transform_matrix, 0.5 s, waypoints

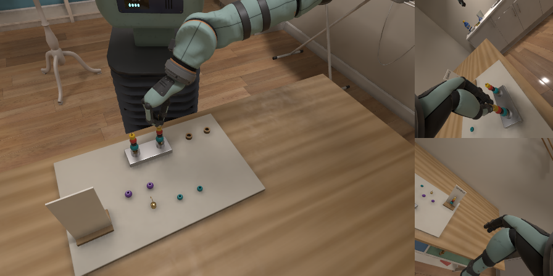R 434 -318 1134, 0 0 -100, 100 0 0, 81, tips 13 -10 103, 18 89 104, 3 90 105. L 470 10 965, 0 0 -100, -57 82 0, 0, tips 13 -34 104, 20 -41 105, 5 -39 103. Camera 895 31 1401, -63 14 -76, 13 99 8
right matrix: 0.000 1.000 -0.002 0.434 1.000 0.000 0.001 -0.318 0.001 -0.002 -1.000 1.134; gripper: 0.081; thumb: 0.013 -0.010 0.103; index: 0.018 0.089 0.104; middle: 0.003 0.090 0.105
left matrix: -0.820 -0.573 0.005 0.470 -0.573 0.820 -0.001 0.010 -0.003 -0.003 -1.000 0.965; gripper: 0.000; thumb: 0.013 -0.034 0.104; index: 0.020 -0.041 0.105; middle: 0.005 -0.039 0.103

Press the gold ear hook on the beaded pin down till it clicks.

right matrix: 0.000 1.000 -0.002 0.435 1.000 0.000 0.002 -0.318 0.002 -0.002 -1.000 1.134
left matrix: -0.820 -0.572 0.002 0.471 -0.572 0.820 0.001 0.009 -0.002 0.000 -1.000 0.974; gripper: 0.017; thumb: 0.013 -0.022 0.105; index: 0.021 -0.057 0.106; middle: 0.006 -0.057 0.106
